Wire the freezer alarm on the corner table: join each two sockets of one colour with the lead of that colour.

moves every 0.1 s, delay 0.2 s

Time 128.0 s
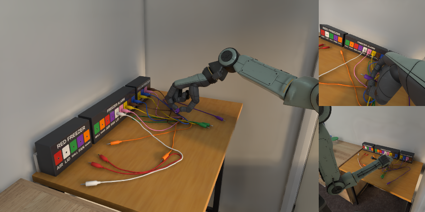C525 R516610476471594483414483549000t523543628i525566631m508555575r486552568e615567409

R487500495502516500500
R487500495502515500500
R487500495502515501500
R487500495502515501500
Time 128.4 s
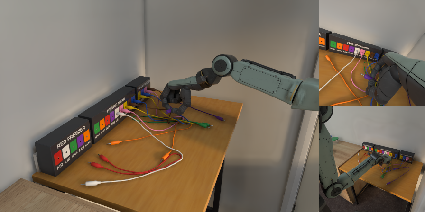C525 R510610474468594493431482570000t523543628i525566631m508555575r486552568e620567408

R487500496502516502500
R487499496503516503500
R487499495503515503500
R487500495503516502500
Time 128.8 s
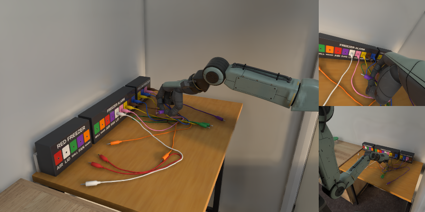C525 R504610472466594503449479583000t523543628i525566631m508555575r486552568e620567411

R483500495502519502500
R480500494502523501500
R478499493502524500500
R477499492502525500500
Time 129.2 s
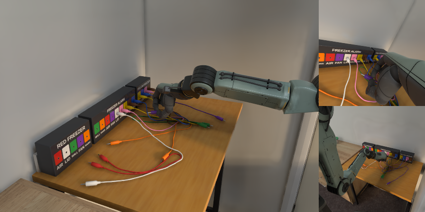C525 R498610471465592516473474593000t523543628i525566631m508555575r486552568e613568416

R478500492502526500500
R479500493502524500500
R479500494502521499500
R481500494502518499500
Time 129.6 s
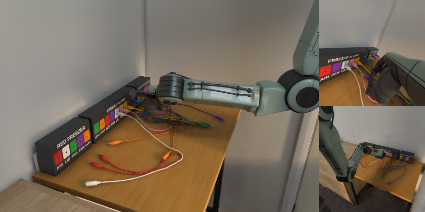C525 R488610468473591531510470595000t523543628i525566631m508555575r486552568e591567418

R481500494502517499500
R481502493501514499500
R481505492501509499500
R482508492501506499500
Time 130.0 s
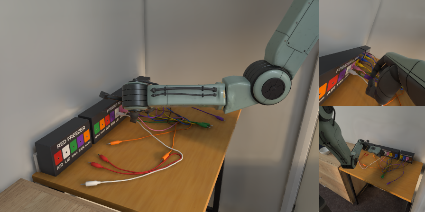C525 R480610466484590542537466586000t523543628i525566631m508555575r486552568e567559416

R486506496500503499500
R492502500
R497500502t500509496i501491495
Rt500506498i501494497
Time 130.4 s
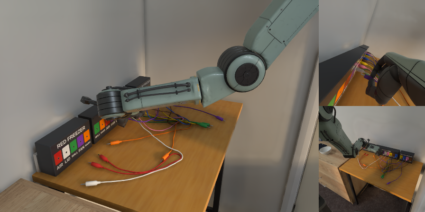C525 R472612463490589545546464581000t523543628i525566631m508555575r486552568e550550414

R500500500500500500500t500504498i501495497
hold
Ri500495497
R499500500t500505498
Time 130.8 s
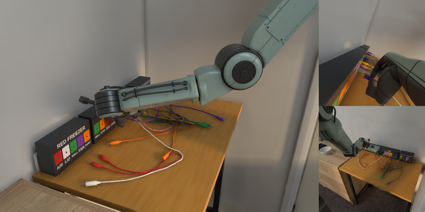C525 R472612463490589544546464581000t523542629i525566631m508555575r486552568e549550414

R495502503499499498500
R490504506498499496500
R490503505498499497500
R493501503i501494497
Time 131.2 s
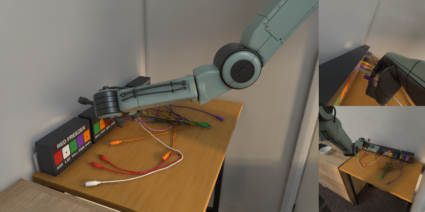C525 R471613464491589544545464582000t523542629i525566631m508555575r486552568e548548415

R496500502i501495498
R496499501
R496499501
R496500502t501506498i501494497
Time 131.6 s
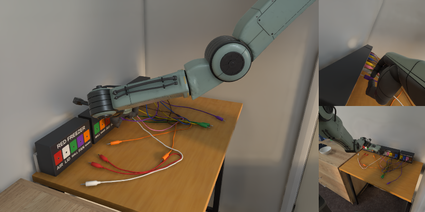C525 R467614465493590542543464583000t523542629i525566631m508555575r486552568e542544416

Rt502507497i501493496
Rt503508496i502492495
R499499500t503509496i502491495
Ri502490494
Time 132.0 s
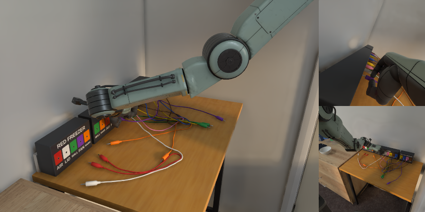C525 R466614466493590542543464583000t521542629i525567631m508555575r486552568e541543416

Rt503511495i502489494
hold
hold
R502499499
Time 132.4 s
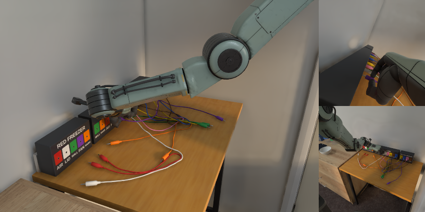C525 R466614466493590542543464583000t522542629i525566631m508555575r486552568e541543416

R505499498
R509498496t502509496i500491495
R511496495t501506497i499494496
R510496496t502505498i500495497
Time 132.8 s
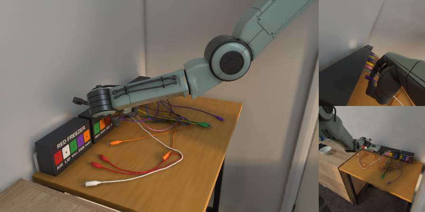C525 R467614465493590542543465583000t523543629i526566631m508555575r486552568e543545416

R506499498i501495497
hold
R501501500
hold
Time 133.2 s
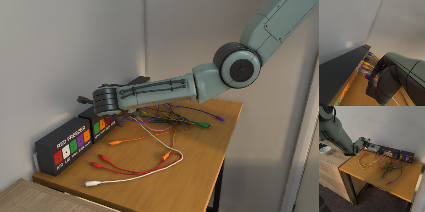C525 R471612464493590542543465583000t523542629i525566631m508555575r486552568e548549415

hold
R493501503498496496500
R487503506497492493500
R488502506498494496500
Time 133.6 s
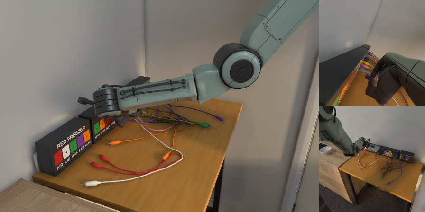C525 R471613464493590542543464583000t523542629i525566631m508555575r486552568e549549415

R493500503t501507497i501494497
R496499501t501506497i501495497
R497500501
R496500502
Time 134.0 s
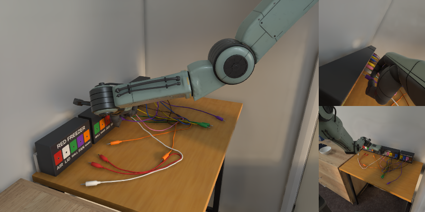C525 R467614466496592539534465587000t523542629i525566631m508555575r486552568e545546416

R495499502
Rt502507497i501493496
Rt502508497
Rt502509496i502492495
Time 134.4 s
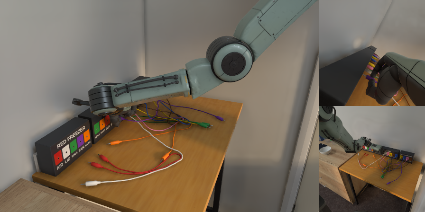C525 R466614466496592539534464587000t523542629i525566631m508555575r486552568e543545416

Rt502510496i502491495
Rt502511495i502490494
R501500499
R505500498
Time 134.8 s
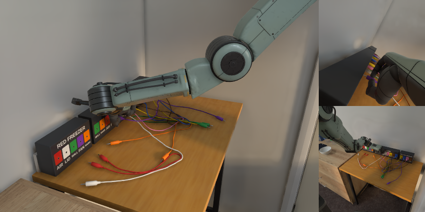C525 R466613466496592539534464587000t523543629i525566631m508555575r486552568e543545416

R510498496t502509495i502491495
R511495495t501506497i501494497
R509497496t501505498i501495498
R506499498
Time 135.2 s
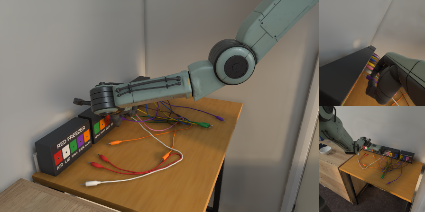C525 R468613465495592539534465587000t523543629i525566631m508555575r486552568e547548416

hold
hold
hold
R497502502498501500500
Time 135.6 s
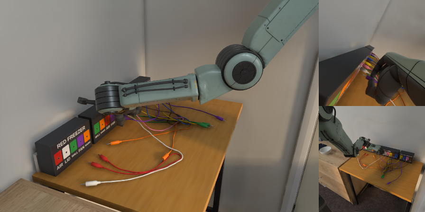C525 R471612464495592539534465587000t523542629i525566631m508555575r486552568e550550416

R494503504496502500500
R493503505495503500500
R493504504496503500500
R494502504498502500500
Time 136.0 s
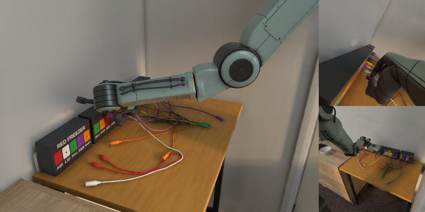C525 R469613465496593537536467587000t523542629i525566631m508555575r486552568e548548416

R495500502
R495499502499500501500
R496500502
R497500502
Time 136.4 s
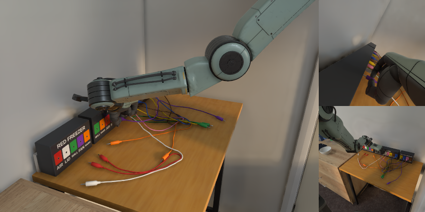C525 R467614466497594533538470587000t523542629i525566631m508555575r486552568e543544418

R497500501
hold
Rt501506497i500494496
Rt502507497i501493496
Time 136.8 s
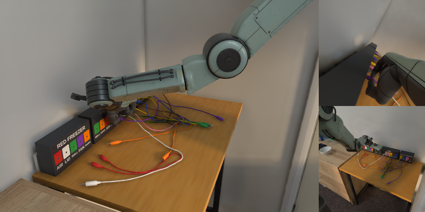C525 R465614467497595533539471588000t523542629i525567631m508555575r486552568e541543418

Rt502508496i502492496
Rt502509495i502492495m500499501
Rt502515492i502486491m500499502r500500501
R498499500t503522487i504480486
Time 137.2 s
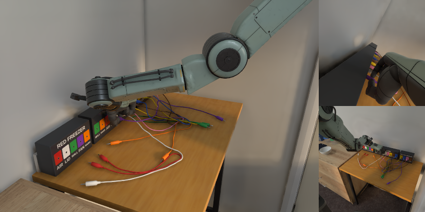C525 R465614467496594533539471588000t523542629i525566631m508555575r486552568e541543418

R497499501t503525485i503477483
R495499500i501476482m500500499
R495500501t506525485i505476483r500500499
R494499502
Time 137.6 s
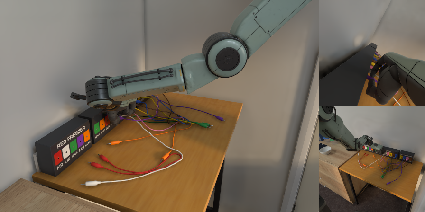C525 R465614467496595532539471588000t522543629i526567631m508554577r486552568e541543418

R492499503
R491499504
R489499504
R489499504
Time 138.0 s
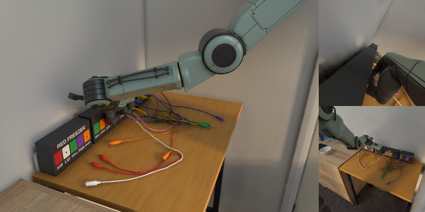C525 R463614467497594533538471588000t522544629i525567631m508554576r486552568e538540418

R489498504t505524485
hold
hold
R491499503500499500500
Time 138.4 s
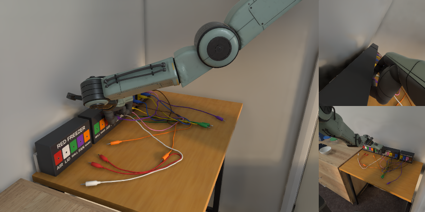C525 R462614468497594533539471588000t521544629i524567632m508554576r486552567e534537419

Rt505518490i504480488
R494499502t502506497i502493496
R497499501t500499500i500499500
R498499500i499501500
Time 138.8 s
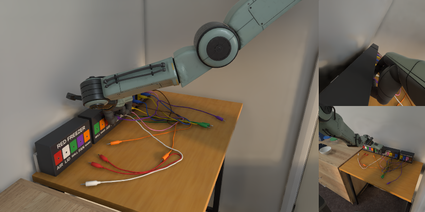C525 R462614468497594533538471588000t519544628i524567632m508554576r486552567e534537419

R500500500i499501500
R502499499t501499500i500501500
R503497499
R505491498499501501500t500495500i499505499m500500501r500500501
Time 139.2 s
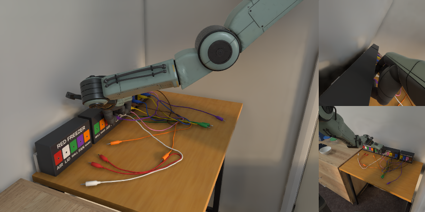C525 R461614468496594533538471588000t519543629i524569632m508554576r486552567e536539419

R507485497498501501500t501493500i499507499m500499506r500498505
R508484492497501502500t502495500m500500507r500497508
R505488477494502505500t502498500m500500507r500497508
R502493462492503507500t502501500m500500507r500499506
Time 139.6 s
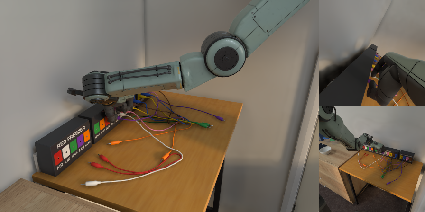C525 R463610467496595531539473588005t520539628i524573631m508553578r487551569e541543418

R498498454491503507500m500499506r500500504
R495502452491504507500i500499499m500500503
R494504452491504508500m500500502r500500502
R495504451490503508500
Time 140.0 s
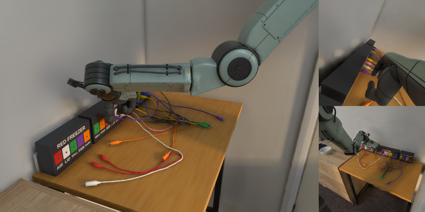C525 R464606452487597521544487589008t522537629i523576631m508552587r487548578e547548414

R496504452490503508500
R496505456491503508500
R496507465493502507500
R497508476496501504500
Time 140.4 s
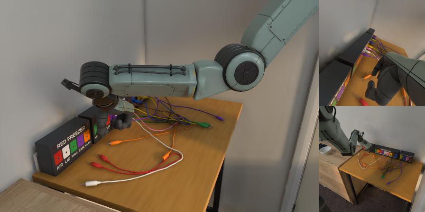C525 R461608430476597508549505587007t522537629i524575630m508552589r487548580e548548408

R499505488
hold
R500500500499500500500
hold
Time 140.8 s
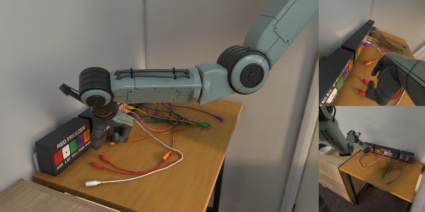C525 R460611418470595503551513585007t522537628i524575630m508552589r487548580e549549405

R500501500
R500505500e500505500
R500511500e500512500
R500514500e500515500
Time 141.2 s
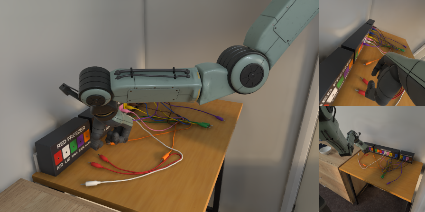C525 R460611418470595502551514585007t522537628i524575630m508552589r487548580e549549405

R500509501e500510500
hold
R500500500
hold
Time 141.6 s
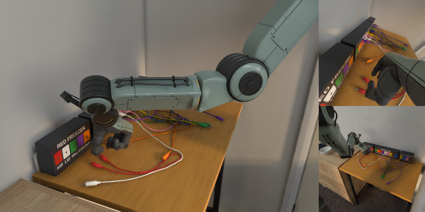C525 R460616418470595502551514585007t522537629i524575630m508552589r487548580e549554405

hold
R498510502500504500500
R496519504500508500500
R497519504500506500500
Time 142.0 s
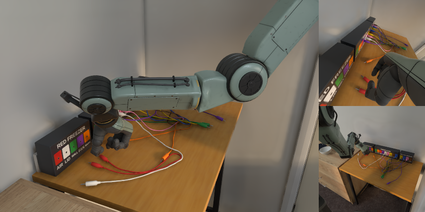C525 R460616418470595502551514585007t522537629i524575630m508552589r487548580e549553405

R499514501
R501510500
R501506500i500498500
R500504500t500504500i501495500
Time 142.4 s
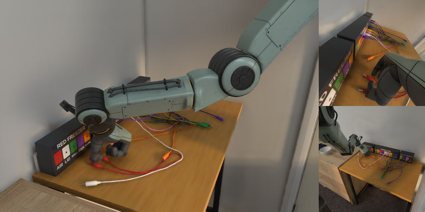C525 R458623419470595505557514581007t522537629i524575630m508552589r487548580e544550405

R500503500
Ri501495500
Rt499502500i500495500
Rt499502500i500495500
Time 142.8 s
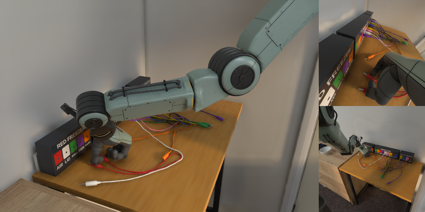C525 R458625419469595505557514581003t523540628i524572630m508552589r487548580e544550405

R500502500t500498500i499500500
R500502500t500502499i500497498m500500499r500500499
Rm500500497r500500497
Rt500503499i501496499m500500496
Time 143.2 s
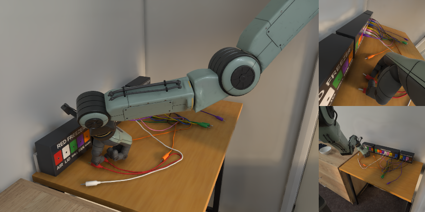C525 R459625419469595505557515581000t522541628i524568631m508552589r487548580e544550405

Rr500500497
Rt500503499m500500498r500501497
Rm500500498
hold
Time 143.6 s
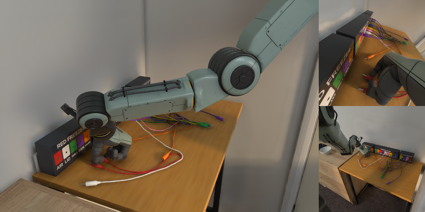C525 R458625419469595505557515581000t523542628i525567630m508553586r487548577e544550405

R501500500
R501496500
R500490501501499499500
R500483503503498498500t501505499i501496498m500500498r500500498
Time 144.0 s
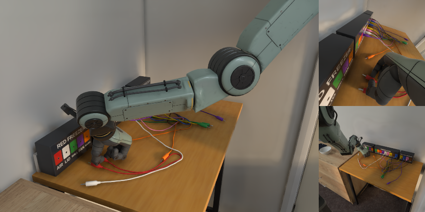C525 R459625419470595505557514581000t522542628i525567631m508553584r487549574e544550405

R502477507505497496500m500500496r500501497
R503470514508496494500i500495497r500501497
R505471521510495492500t501506498i500494497m500500496r500501497
R507482528511495492500t501507497i501493496m500500497r500501497
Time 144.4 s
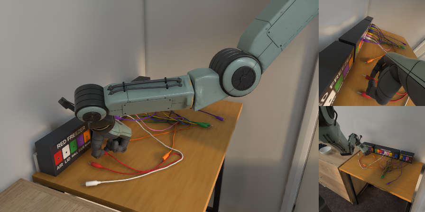C525 R459618421473596508555509583000t522542628i525567631m508553582r486550573e545550405

R510493534512495492500t501508497i501492496m500501497r500501497
R511498539512494493500
R511500540512494494500t502509496i502491495
R512501538512495494500i502490495
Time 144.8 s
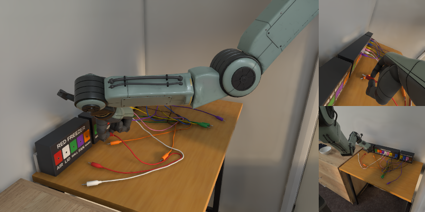C525 R463610433483596521548489587000t522542629i524567631m508553577r486551569e546551407

R510503533511495494500t501510495i502490494
R506507527509496496500t501511495i502489494
R502509520506497498500
R499506511
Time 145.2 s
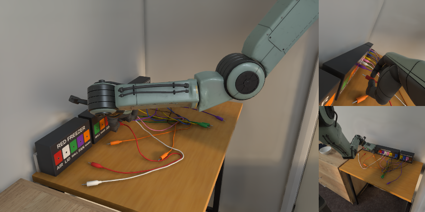C525 R468610451490593536538470587000t523543629i525567631m508554577r486551568e550555411

R496501504501500500500t502508496i502491495m500501499r500501499
Rt501505498i501494497
hold
hold
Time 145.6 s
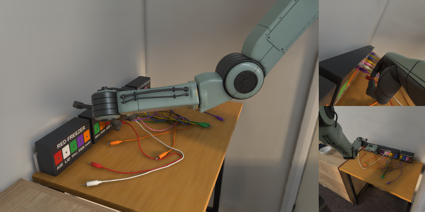C525 R468612457491591541536465586000t522543629i525567632m508554576r486552568e550555412

R499501500
R494503502501500501500
R490505504501499502500
R491504504
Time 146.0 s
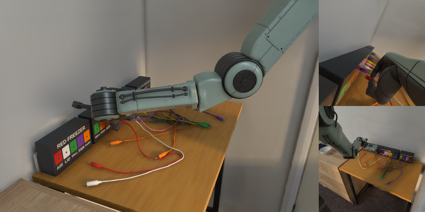C525 R467612457491591541536465586000t522542629i524567632m508555576r486552567e549554412

R494502503
R495499502
R496499502
R497500501
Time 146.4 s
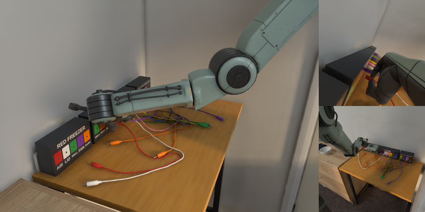C525 R463614458489590542536464586000t522542629i524567632m508555576r486552567e545551412

R497500501
hold
Rt501506497i501494496
Rt502507497i502493496
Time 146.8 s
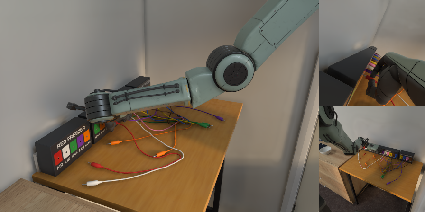C525 R462614459489590542536464586000t522542629i524567632m508555576r486552567e544550413

Rt502508496i502492495
Rt502511495i502489493m500499501r500499501
Rt503519490i503482488m500499502
Rt504523487i505478485m500499501
R498500501
